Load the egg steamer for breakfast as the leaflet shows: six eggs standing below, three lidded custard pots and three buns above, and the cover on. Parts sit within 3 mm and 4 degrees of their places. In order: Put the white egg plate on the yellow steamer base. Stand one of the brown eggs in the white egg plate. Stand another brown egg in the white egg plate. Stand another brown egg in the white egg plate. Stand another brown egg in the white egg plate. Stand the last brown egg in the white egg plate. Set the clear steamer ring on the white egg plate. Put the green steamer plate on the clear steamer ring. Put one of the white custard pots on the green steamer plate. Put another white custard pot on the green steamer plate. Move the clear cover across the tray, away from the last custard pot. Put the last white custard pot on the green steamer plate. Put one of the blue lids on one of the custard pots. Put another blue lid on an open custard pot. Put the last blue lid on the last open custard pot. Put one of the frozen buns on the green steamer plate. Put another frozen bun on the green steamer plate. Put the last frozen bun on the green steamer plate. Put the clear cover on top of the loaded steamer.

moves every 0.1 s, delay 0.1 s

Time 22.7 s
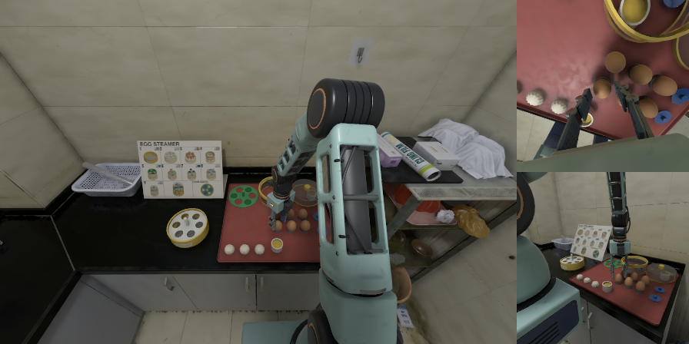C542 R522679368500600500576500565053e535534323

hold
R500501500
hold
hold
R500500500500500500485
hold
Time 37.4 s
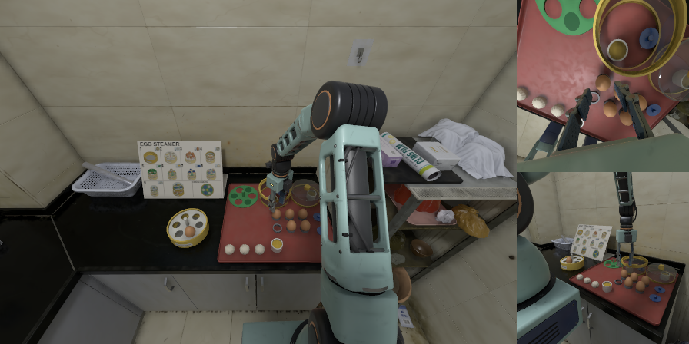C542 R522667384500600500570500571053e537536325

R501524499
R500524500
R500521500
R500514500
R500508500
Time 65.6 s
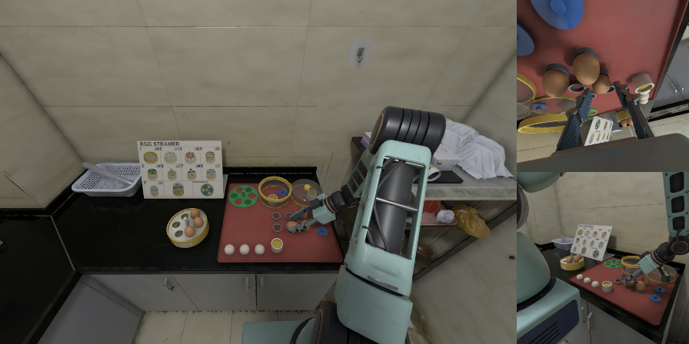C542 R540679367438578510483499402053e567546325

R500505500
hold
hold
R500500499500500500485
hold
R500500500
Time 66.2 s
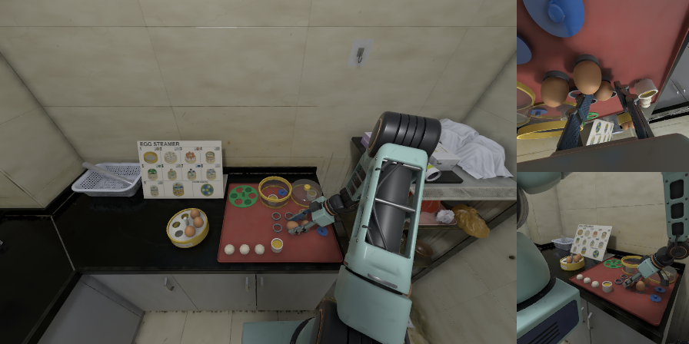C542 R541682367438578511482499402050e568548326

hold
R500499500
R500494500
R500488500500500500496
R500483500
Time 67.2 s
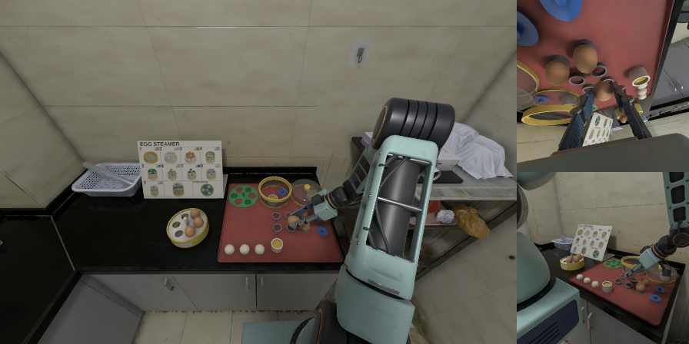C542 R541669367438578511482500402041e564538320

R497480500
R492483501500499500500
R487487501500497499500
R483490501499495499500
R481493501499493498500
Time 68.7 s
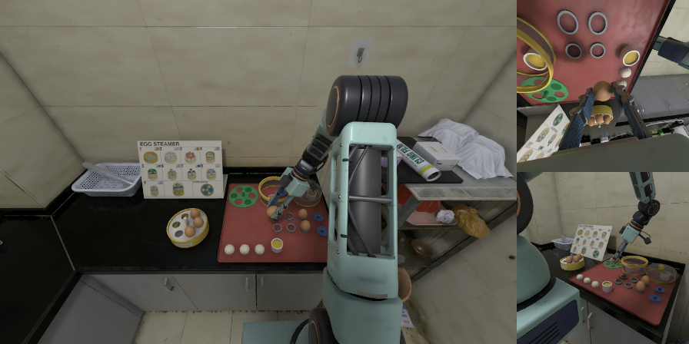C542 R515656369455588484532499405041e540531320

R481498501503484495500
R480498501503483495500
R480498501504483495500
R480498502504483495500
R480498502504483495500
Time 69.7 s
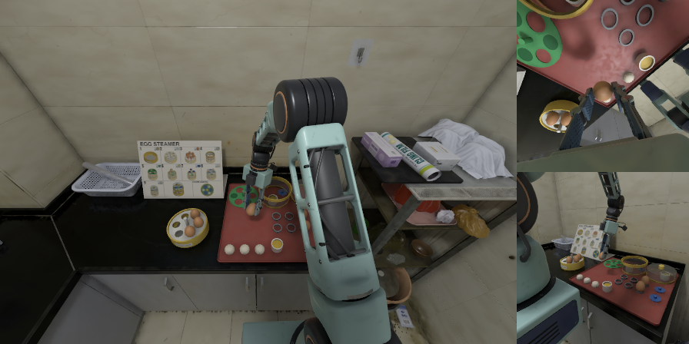C542 R493654370486596478583499444041e519532319

R479499502506483497500
R479499502506483498500
R479499502506483498500
R479499502506483498500
R480499502506483499500
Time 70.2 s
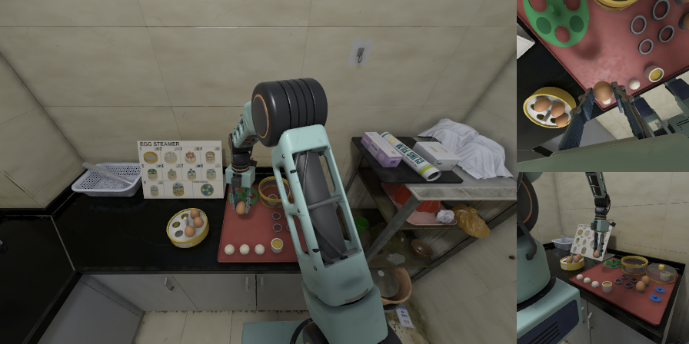C542 R481654371498599487597499477041e510531316

R480500502506483499500
R479499502506483500500
R479499501506483500500
R479499502507483501500
R480500502506484501500
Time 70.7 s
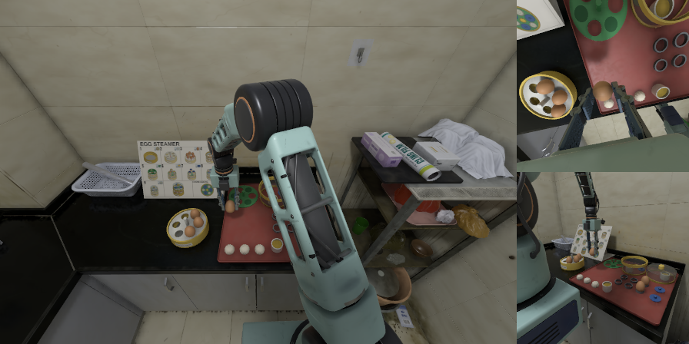C542 R469653372502600498600499509041e505531313

R479500502506483501500
R479499502506483502500
R479499502506483502500
R479499502506483503500
R479500501506484503500
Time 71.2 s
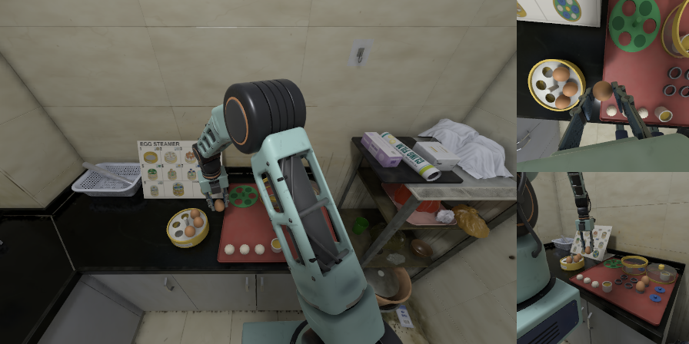C542 R458653373497599510591499541041e502530311

R479500502505483503500
R479500501505483504500
R479500502505483504500
R479500502505483504500
R479500502504483505500
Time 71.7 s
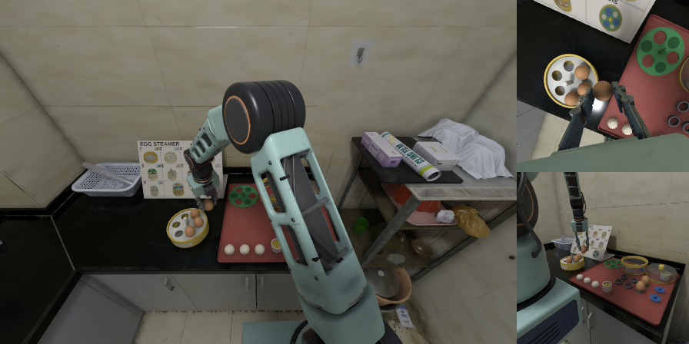C542 R447653374488598517576498565041e503530312

R480501502504483505500
R479500502504483505500
R478500501503484506500
R479501501503485506500
R480502502503486505500
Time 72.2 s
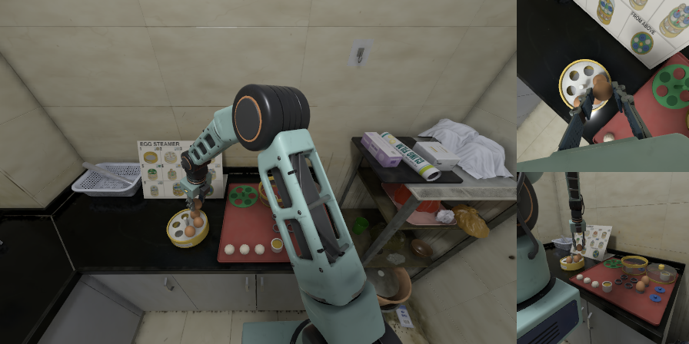C542 R435654375474595517552499586041e506533317

R479502501502487504500
R479502501501489504500
R479503501501491504500
R480503502501493503500
R485504501
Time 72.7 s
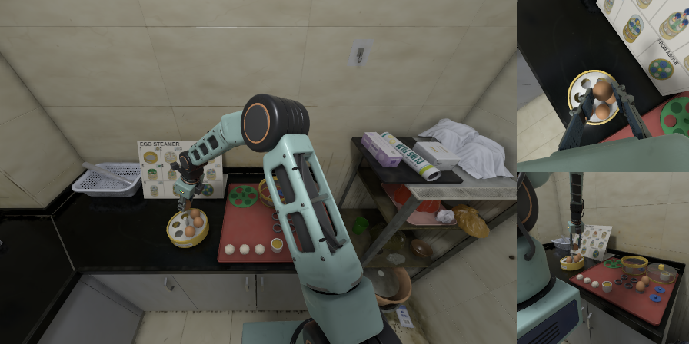C542 R423655376462592513530499595041e508542324

R491504500500498501500
R495503500
hold
hold
hold
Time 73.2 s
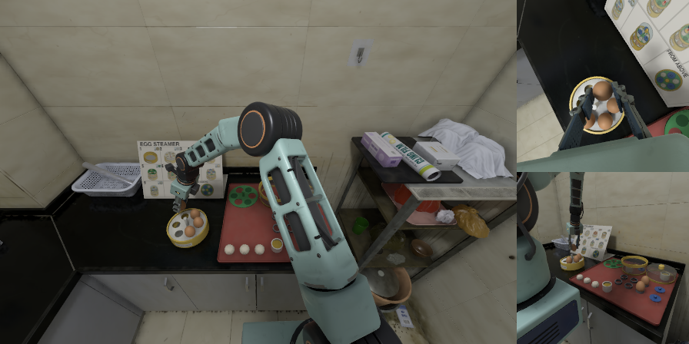C542 R419657376461591512527499596041e506544325

R500500500
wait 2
R499504500
R499510501
R499518501
R499523500
R500525499
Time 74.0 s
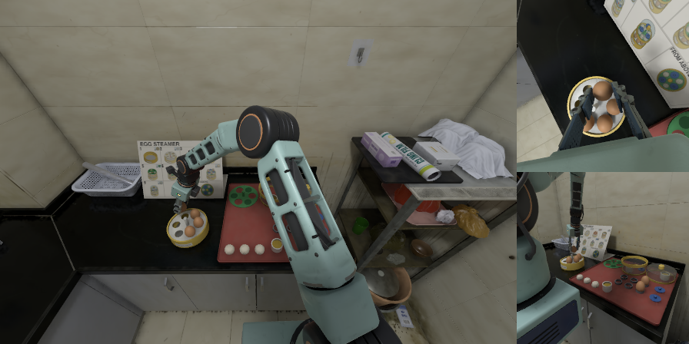C542 R419662376461591512527499596041e504548328

R500522500
R500517500
R500512500
R500508500
R500505500
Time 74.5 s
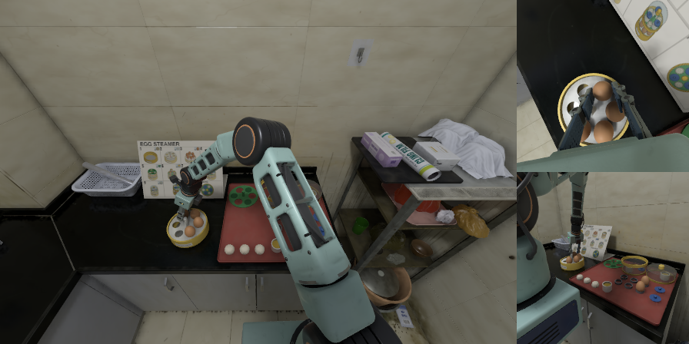C542 R419672376461591512527499596041e503553330

R500503500
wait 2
R500501500
R500500500
hold
R500500499500499500510
R500500499500499500506
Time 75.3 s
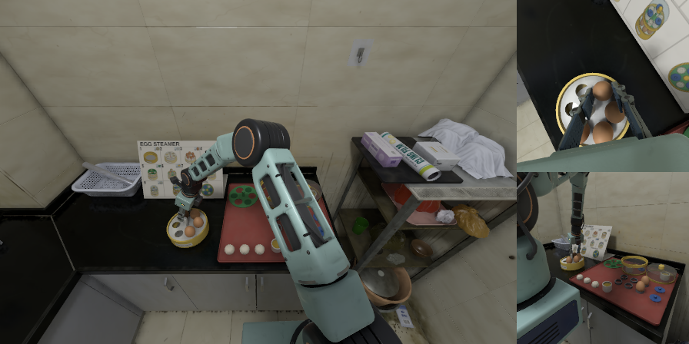C542 R419673376461591512526499596043e503553330

R500500500500500500500
hold
R500498500
R500494500
R500488500
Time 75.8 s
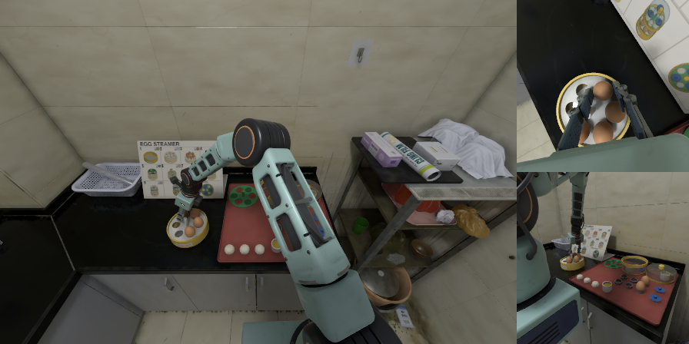C542 R419672376461591512526499596047e503552329

R500479500
R500471500
R501465500
R503464500
R515473499500501499500
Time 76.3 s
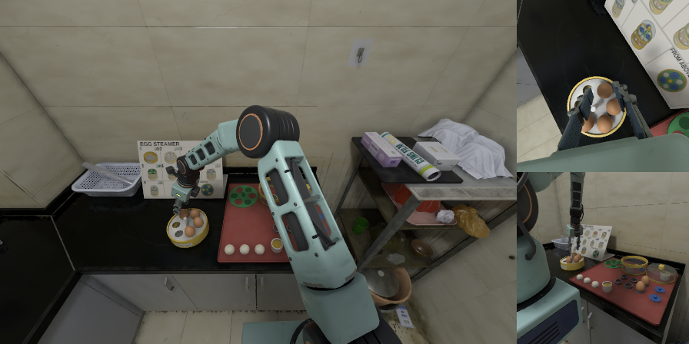C542 R419658376461591512527498596047e505545326

R529483499499502498506
R543492498499504498500
R551498497498506497500
R555502497498507496500
R554504498498507495500
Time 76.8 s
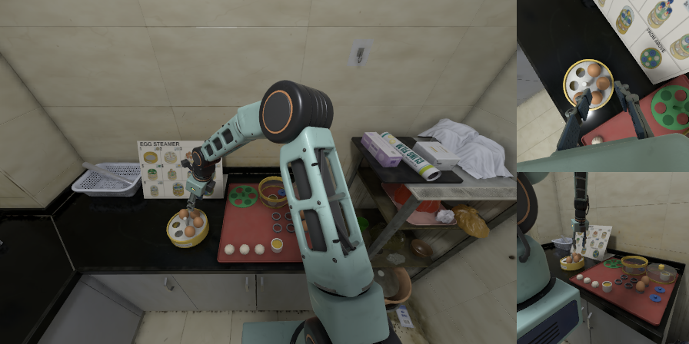C542 R442651375466593514535498594053e519532320

R553505497497508495500
R553506497497508495500
R554507497497508495500
R553507497497508495500
R554507497497508495500
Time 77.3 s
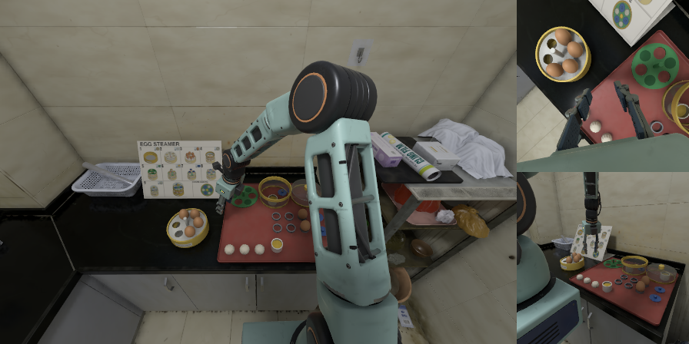C542 R472655373476596514549499587053e529526315

R554508497497508495500
R555508497497508495500
R554509497496508495500
R552508497496508496500
R553509496497508496500
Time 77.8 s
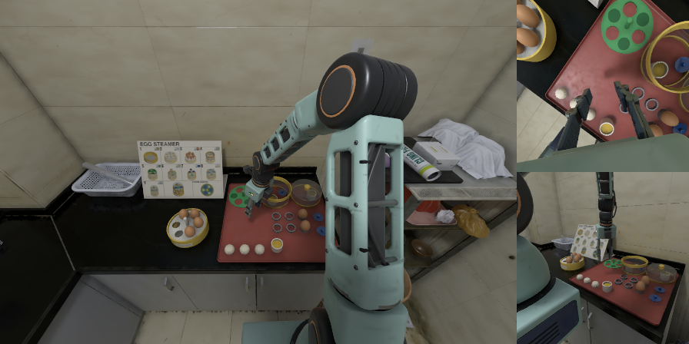C542 R499659372485598512560500580053e536524313

R554509496497508496500
R553509497496508496500
R553509497496508496500
R553509497496508496500
R552509497496508496500
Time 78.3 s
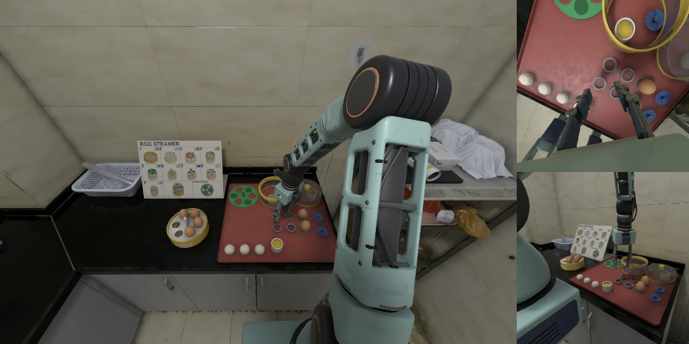C542 R528664370493600507572500570053e545525312

R550510497496508496500
R541508498497507496500
R534506497497506497500
R521504499498504498500
R512502500499503499500
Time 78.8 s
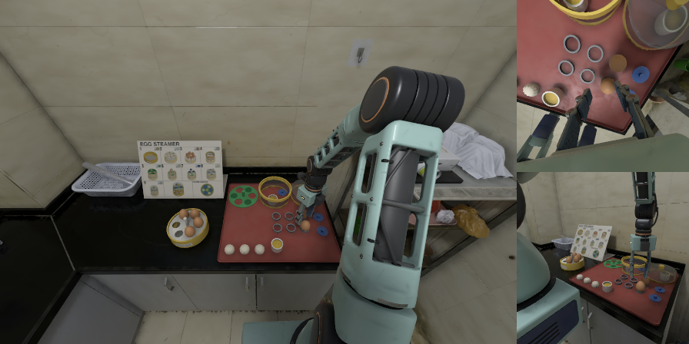C542 R552668369499600501580500559053e554528315

R505501500499501499500
R503500499
hold
R500500500
hold
hold
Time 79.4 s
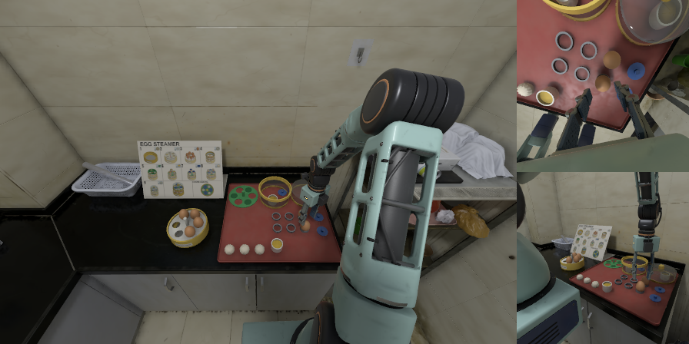C542 R553668368500600500581500559053e554529315

hold
R500507500
R500515500
R500523500
R500525500
R500521500
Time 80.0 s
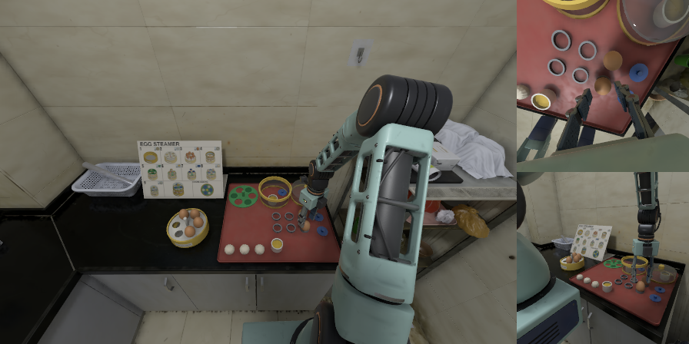C542 R553674368500600500581500559053e554532318

R500513500
R500506499
hold
hold
hold
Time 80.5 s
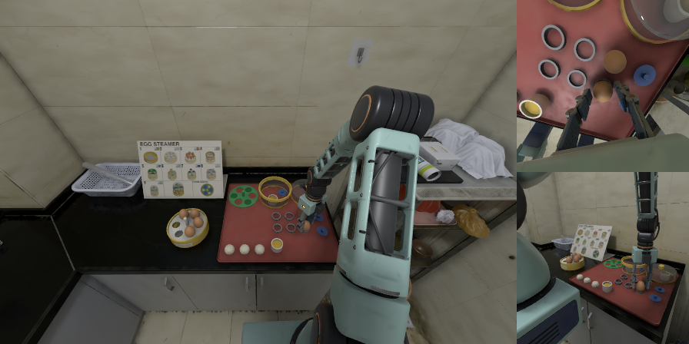C542 R553681368500600500581500559053e554536322

hold
R500500500500500500484
hold
hold
hold
hold
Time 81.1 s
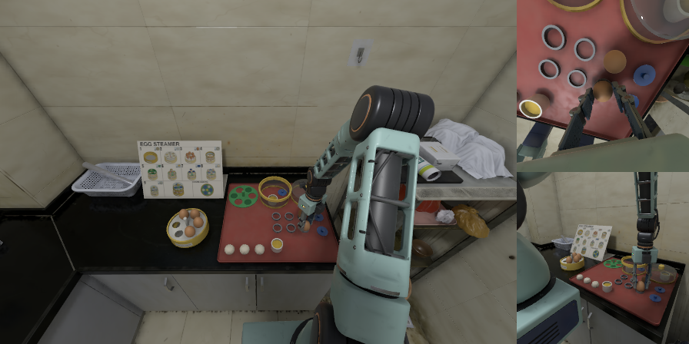C542 R553681368500600500581500559042e554536322

hold
R500497500
R500491500
R500482500
R500472500
R492469500
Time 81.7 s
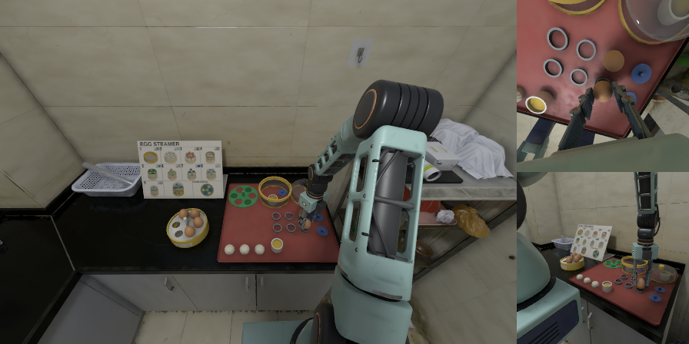C542 R553673368500600500581500559042e554531317

R478474499500498500500
R463480497500495500500
R452485495499493500500
R448488495499491500500
R445490495500488500500
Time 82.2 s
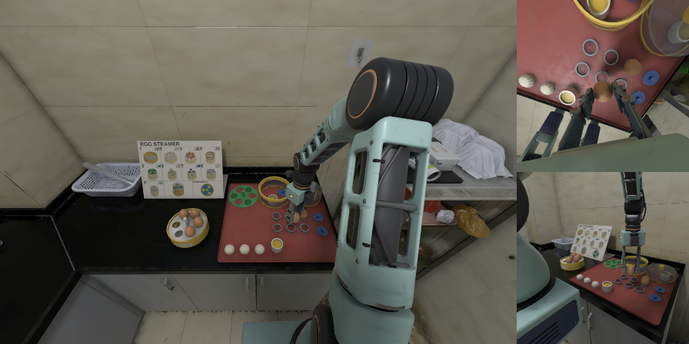C542 R533662366500600500575500567042e543524312

R446491495500487500500
R446492495500488501500
R445493496500488501500
R445493495500487500500
R445494494500487500500
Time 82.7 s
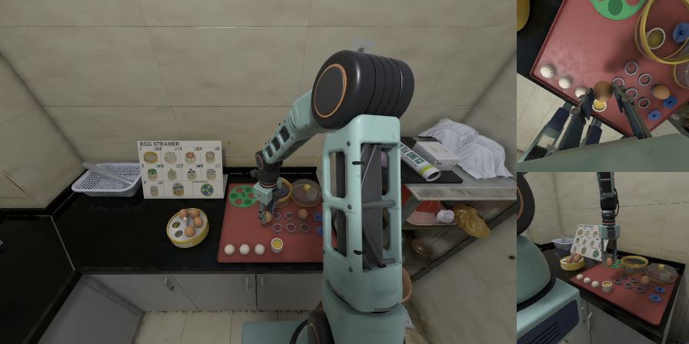C542 R503658363501600500556500583042e530523311

R446495495500488501500
R445495495500488501500e481507506
R445495495500488501500
R446496495500488501500
R444496495500487501500
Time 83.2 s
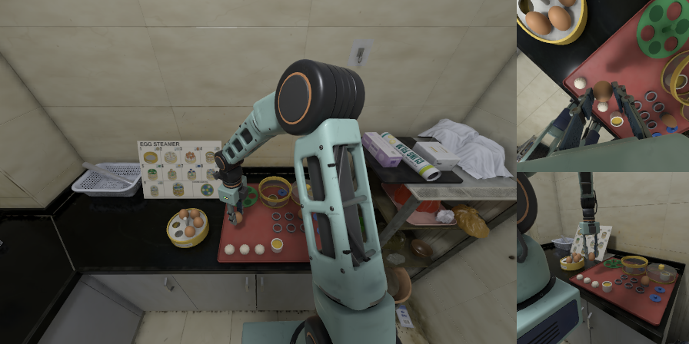C542 R473656360500600500536500593042e519527314

R444497495500487500500
R445497495501487500500
R446498495501488501500
R446498495500488501500
R447499495500488501500
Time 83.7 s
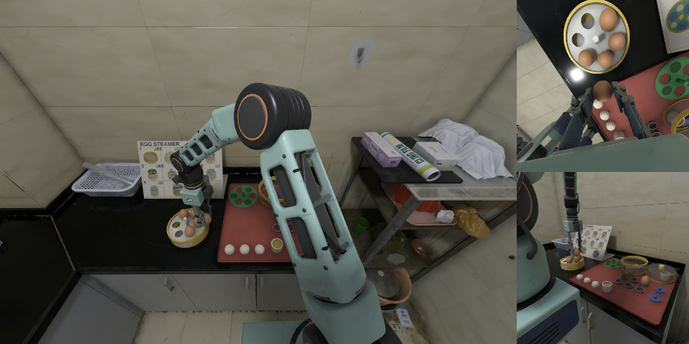C542 R443654358500600499513500599042e503535317

R446500495500488501500
R453501496501488501500
R461503496501489501500
R473504497501492501500
R483504499500495500500
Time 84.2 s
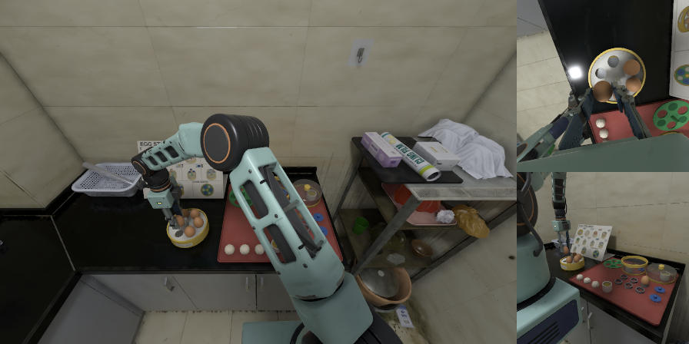C542 R420655355500600500492500600042e490547318

R492503500500497500500
R496501500
hold
R500500500
hold
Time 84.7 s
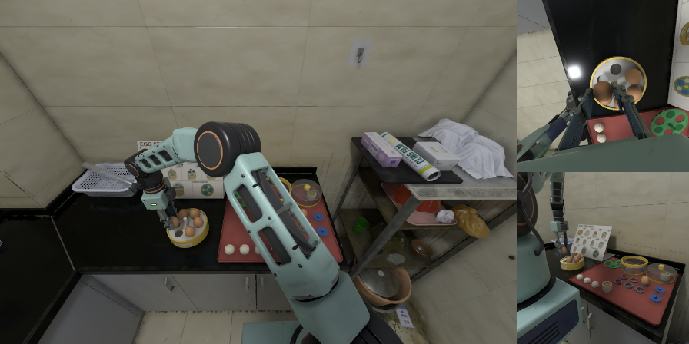C542 R417656355500600500489500599042e488549319

hold
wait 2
R500504499
R500510499
R500519499
R500524500
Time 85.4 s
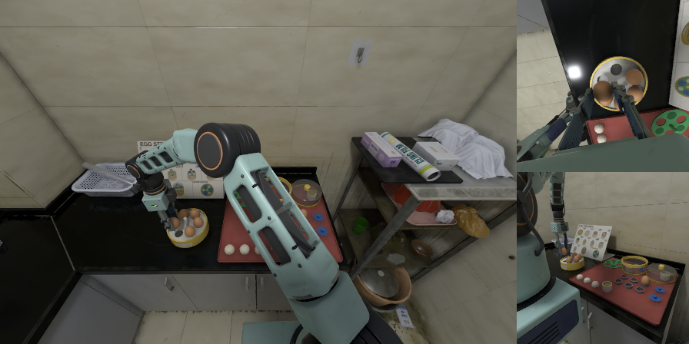C542 R417658355500600500489500599042e487550319

R500525500
R500522500
R500517500
R501511500
R501508500
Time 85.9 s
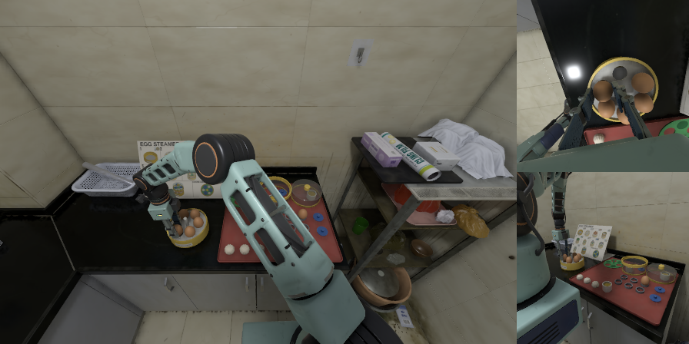C542 R417671355500600500489500599042e485556321

R500506500
R500503500
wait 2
R500501500
R500500500
R500499500
R500499500500500500510
R500500500500500500505
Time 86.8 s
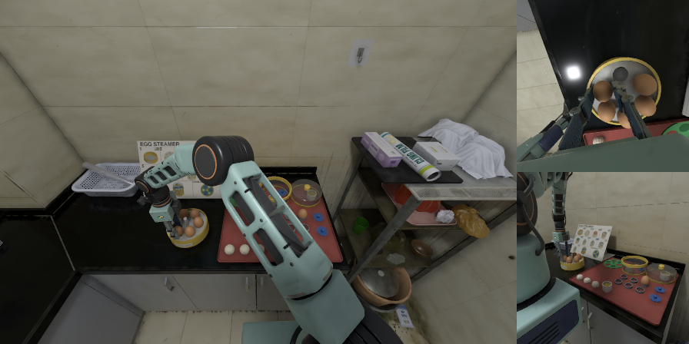C542 R417672355500600500489500599042e485557321

hold
hold
R500499500
R500494500
R500488500
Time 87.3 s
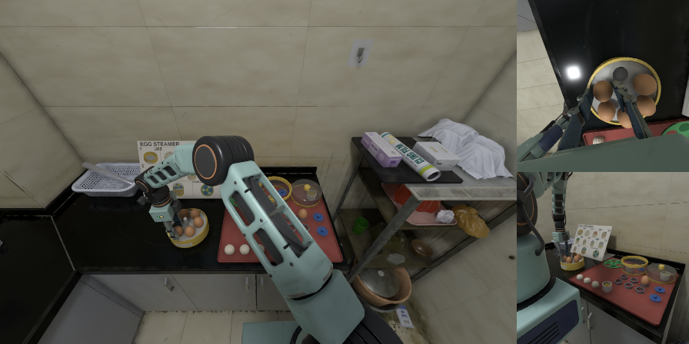C542 R417671355500600500489500599047e485556321

R500479500
R501473500
R505471501
R513474502500502500506
R527481506499505500500
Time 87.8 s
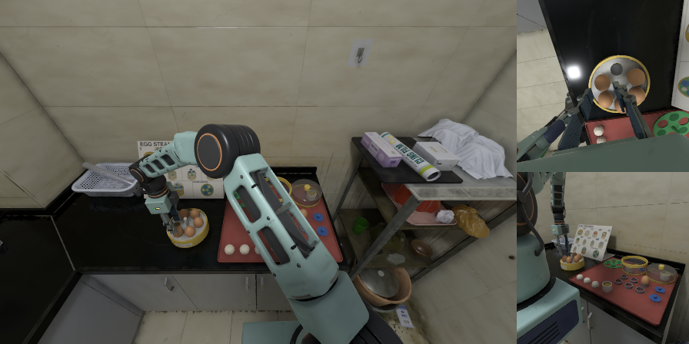C542 R420658355500600500491500600047e489547319

R541489509499508499500
R550495511500513499500
R552498511500516500500e532480500
R552500511499517500500e531484501
R553501512499518500500
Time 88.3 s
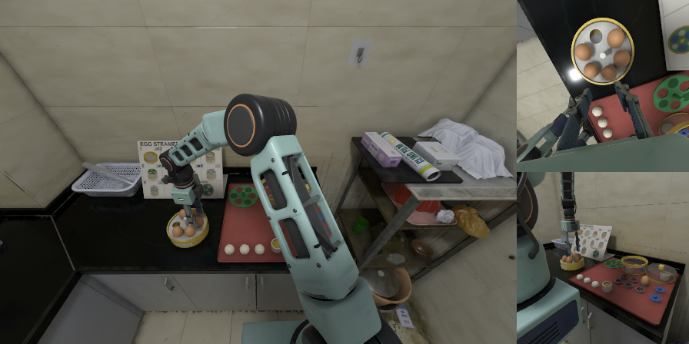C541 R443655360500600500512500599053e502537319

R552502511500518499500
R553503511500518499500
R552504511500518499500
R552504511499517500500
R553504512499518500500
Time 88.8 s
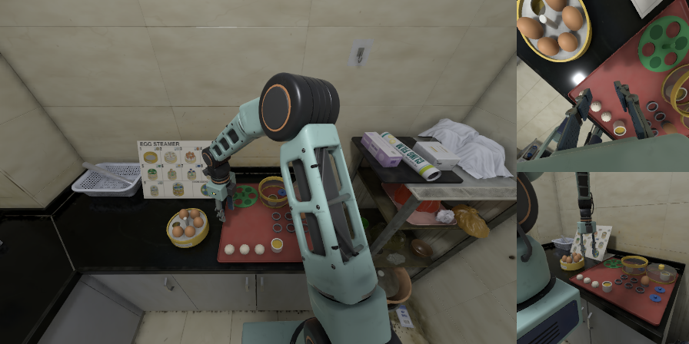C542 R475657367500600500547500588053e519529317

R552504512500518500500
R551505511500517499500
R551505511500517499500
R551506511500518499500
R552506511500518500500
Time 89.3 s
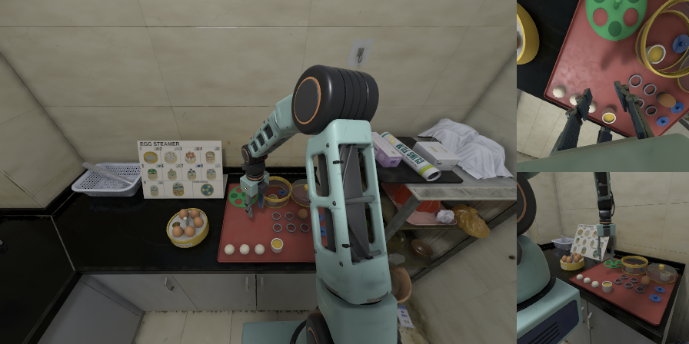C542 R503659374500600500574500567053e530528317

R551506511500518500500
R552506511500518499500
R551507511500517499500
R552507511500518500500
R550507511500518500500
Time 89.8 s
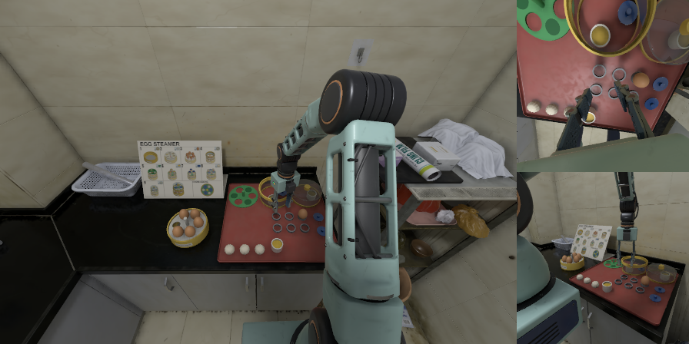C542 R529663379500600500591500541053e539529319

R548507510500517500500
R541507509500516499500
R532506507501514499500
R520504504501509499500
R512501503500505500500
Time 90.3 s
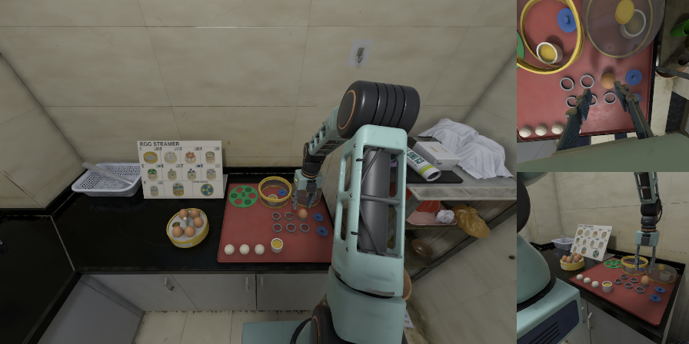C542 R551666384500600500599500512053e548534322

R505500502500502500500
R502501501
hold
R500500500
hold
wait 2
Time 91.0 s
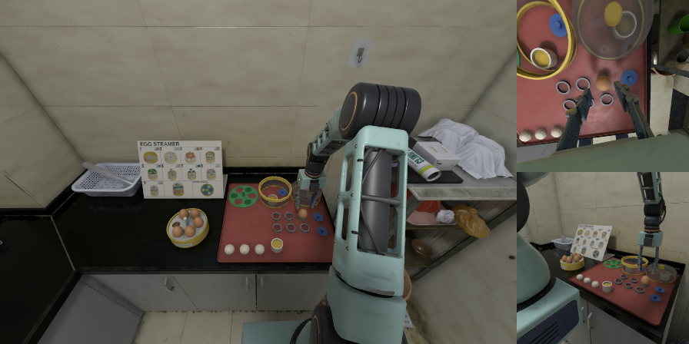C542 R553666384500600500599500510053e549535322

R501507499
R501514499
R501523499500501500500
R500526500
R500521500
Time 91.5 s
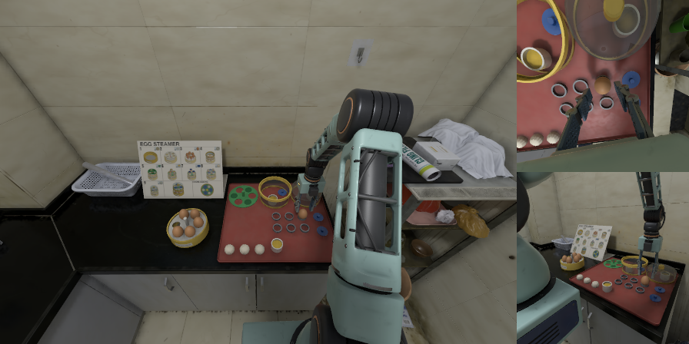C542 R553674384500600500600500509053e549538325

R500513501
R500505500
hold
R500500500
hold
hold
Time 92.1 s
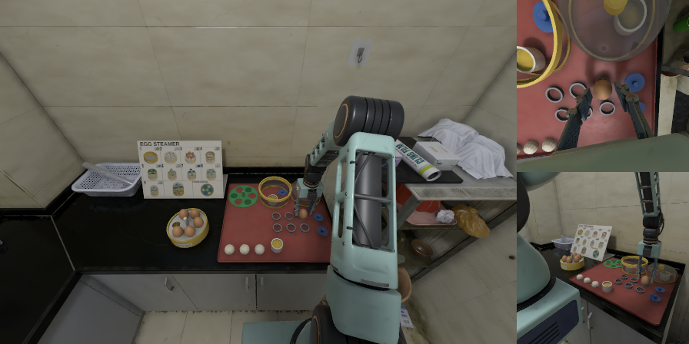C542 R553679384500600500600500509053e550542328

R500500500500500500485
hold
hold
hold
hold
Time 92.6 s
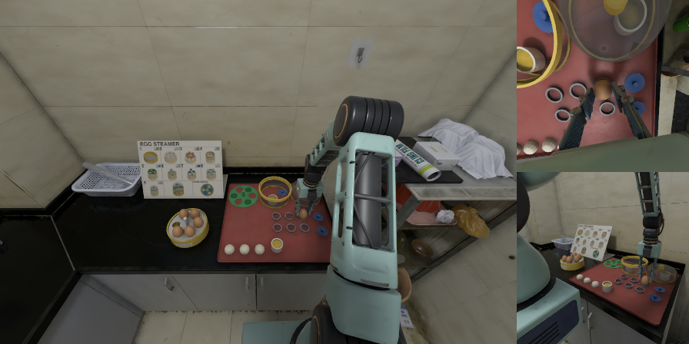C542 R553679384500600500600500509040e550542328

hold
R500497500500500500497
R500491500
R496483500
R489476498
R476474496
R461476495
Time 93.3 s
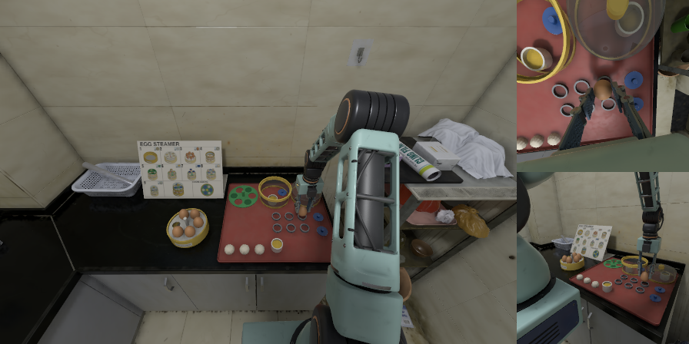C542 R550670384500600500600500509040e546535323

R451480494
R448484494
R448486494
R447487493
R446488493e478494493
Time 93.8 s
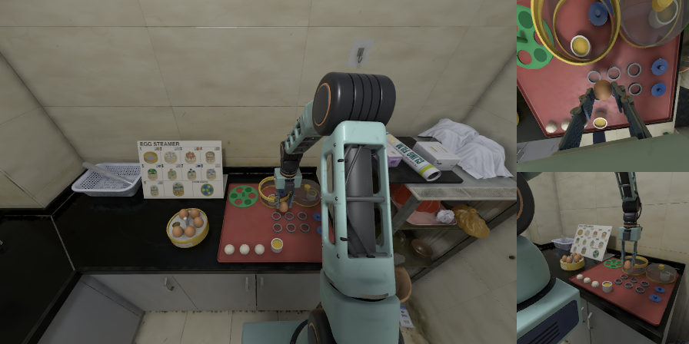C542 R523661380500600500600500509040e531529318

R446489493
R447490493
R446491493
R445492493
R447493493
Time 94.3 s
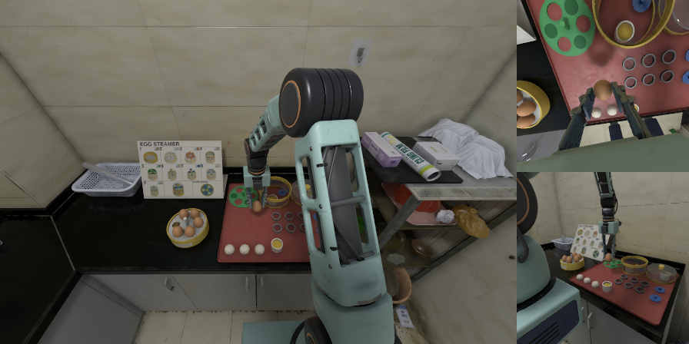C542 R493655376500600500600500509040e518528315

R445493493
R446494493
R447495493
R446496494
R445497493
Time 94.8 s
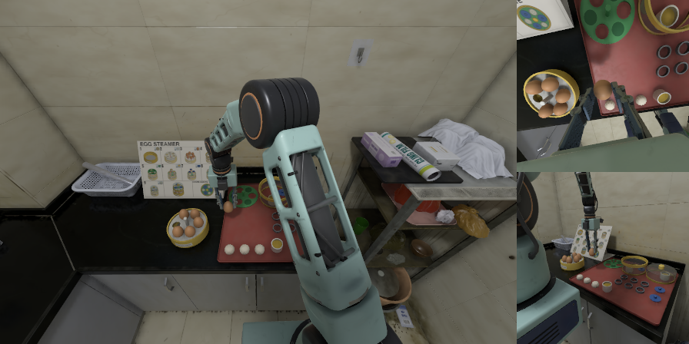C542 R466652373500600500600500509040e506531314

R445498493
R445498493
R445500493
R445502493
R448504494
